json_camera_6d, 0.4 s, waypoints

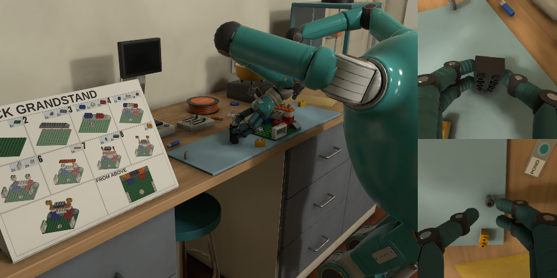R 335 -181 1596, 1 93 37, -72 -25 65, 20, tips 0 -19 146, 12 18 147, -12 18 147. L 89 -30 1268, -76 65 3, -27 -37 89, 27, tips 0 23 145, 12 -21 146, -12 -22 146. Base. Camera 494, 0 -93 -37
{"right": {"position": [0.335, -0.181, 1.596], "rotation": [-0.692, 0.268, -0.670, -0.721, -0.250, 0.646], "gripper": 0.020, "thumb": [0.000, -0.019, 0.146], "index": [0.012, 0.018, 0.147], "middle": [-0.012, 0.018, 0.147]}, "left": {"position": [0.089, -0.030, 1.268], "rotation": [-0.592, -0.664, -0.457, -0.275, -0.367, 0.889], "gripper": 0.027, "thumb": [0.000, 0.023, 0.145], "index": [0.012, -0.021, 0.146], "middle": [-0.012, -0.022, 0.146]}, "base": [0.000, 0.000, 0.000]}

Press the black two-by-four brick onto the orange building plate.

{"right": {"position": [0.335, -0.181, 1.596], "rotation": [-0.692, 0.268, -0.670, -0.721, -0.250, 0.646], "gripper": 0.020, "thumb": [0.000, -0.019, 0.146], "index": [0.012, 0.019, 0.147], "middle": [-0.012, 0.018, 0.147]}, "left": {"position": [0.089, -0.032, 1.267], "rotation": [-0.592, -0.664, -0.457, -0.275, -0.367, 0.889], "gripper": 0.012, "thumb": [0.000, 0.008, 0.140], "index": [0.012, -0.009, 0.142], "middle": [-0.012, -0.013, 0.144]}, "base": [0.000, 0.000, 0.000]}
